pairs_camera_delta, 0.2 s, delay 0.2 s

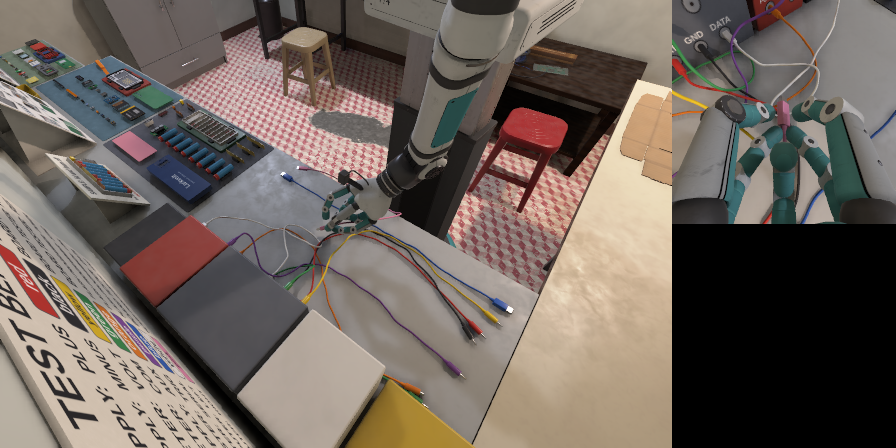R 0 0 743, -70 53 48, 45 -20 87, 23, tips 0 -29 147, 26 -9 146, 6 7 147, 12 -17 93, -8 -3 147. Base. Camera 669, -3 -60 -80

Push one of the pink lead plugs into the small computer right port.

position x=-79 y=-49 z=+38 rotation rx=-0.5 ry=+0.4 rz=+0.8 grip=-2 index index_x=+0 index_y=+0 index_z=+0 middle middle_x=-2 middle_y=-2 middle_z=-1 ring ring_x=+0 ring_y=+0 ring_z=+0 little little_x=+2 little_y=+1 little_z=-1 | base forward=+0 left=+0 turn_left=+0.0
